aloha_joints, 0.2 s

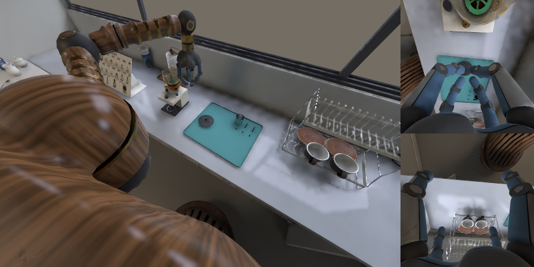R joints 102 98 -61 134 116 -105 -15, 365 -469 1303, 0 0 -100, 61 79 0, 195, tips 0 -110 179, 109 0 179, 0 109 179, -109 0 179. L joints 73 96 -87 100 96 -92 -102, 642 500 1161, 0 1 -100, 63 77 1, 22, tips 0 21 179, 21 0 178, 0 -21 179, -20 0 178. Torso joints 406. Base. Camera 94 42 1639, 47 33 -82, 57 -82 0
[1.266, 1.671, -1.525, 1.746, 1.668, -1.599, -1.773, 0.11, 0.000, 0.021, 0.179, 0.021, 0.000, 0.178, 0.000, -0.021, 0.179, -0.020, 0.000, 0.178, 1.778, 1.710, -1.066, 2.334, 2.032, -1.824, -0.266, 1.00, 0.000, -0.110, 0.179, 0.109, 0.000, 0.179, 0.000, 0.109, 0.179, -0.109, 0.000, 0.179, 0.406, 0.000, 0.000, 0.000]

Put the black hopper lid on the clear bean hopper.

[1.227, 1.646, -1.557, 1.814, 1.645, -1.564, -1.671, 0.11, 0.000, 0.021, 0.179, 0.022, 0.000, 0.178, 0.000, -0.021, 0.178, -0.020, 0.000, 0.178, 1.778, 1.710, -1.065, 2.334, 2.033, -1.824, -0.266, 1.00, 0.000, -0.110, 0.179, 0.109, 0.000, 0.179, 0.000, 0.109, 0.179, -0.109, 0.000, 0.179, 0.405, 0.000, 0.000, 0.000]
